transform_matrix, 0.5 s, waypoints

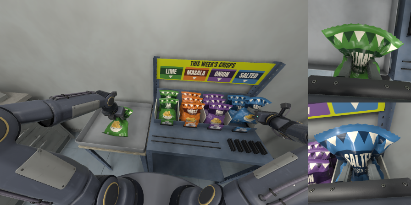R 551 -572 1054, 92 0 -40, -1 -100 -1, 32. L 423 266 1018, 26 0 -97, 0 -100 0, 32. Base. Camera 53 8 1544, 71 7 -70, 10 -99 0
right matrix: 0.397 -0.006 0.918 0.551 -0.007 -1.000 -0.003 -0.572 0.918 -0.005 -0.397 1.054; gripper: 0.032
left matrix: 0.965 -0.001 0.261 0.423 -0.001 -1.000 0.000 0.266 0.261 0.000 -0.965 1.018; gripper: 0.032
base: 0.000 0.000 0.000

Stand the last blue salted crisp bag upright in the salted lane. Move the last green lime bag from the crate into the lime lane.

right matrix: 0.279 -0.005 0.960 0.569 -0.001 -1.000 -0.004 -0.571 0.960 0.000 -0.279 0.988; gripper: 0.029
left matrix: 0.965 -0.001 0.261 0.423 -0.001 -1.000 0.000 0.266 0.261 -0.001 -0.965 1.018; gripper: 0.029
